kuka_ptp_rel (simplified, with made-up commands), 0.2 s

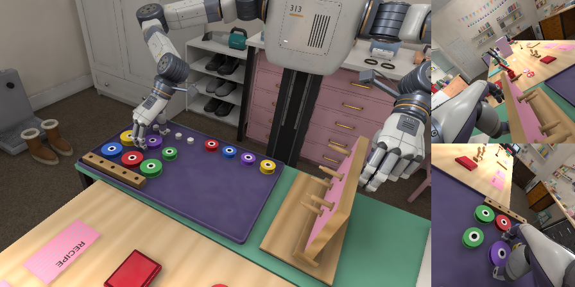R joints 58 64 -75 113 36 -70 75, 544 -314 21, 0 0 -100, 95 -31 0, 51, tips 16 12 125, 24 78 125, 6 78 126, -10 40 61, -21 40 54. L joints 110 63 -119 119 40 -43 81, 587 237 162, 28 -16 -95, -96 4 -29, 46, tips 15 -16 124, 23 -77 125, 7 -77 125, -10 -40 66, -21 -39 59. Torso joints 646. Base. Camera 1086 122 535, -73 -31 -60, -43 90 6

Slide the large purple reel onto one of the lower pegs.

R: PTP_REL {A1 0.99, A2 0.42, A3 0.76, A4 0.86, A5 1.37, A6 -1.23, A7 -0.73}
R: GRIP(36.3)
R: SET_ring({ring_x 0.0, ring_y 0.0, ring_z -1.1})
R: SET_little({little_x -0.5, little_y -0.2, little_z -1.4})
L: PTP_REL {A1 0.01, A2 0.04, A3 0.00, A4 0.05, A5 -0.02, A6 -0.01, A7 0.00}
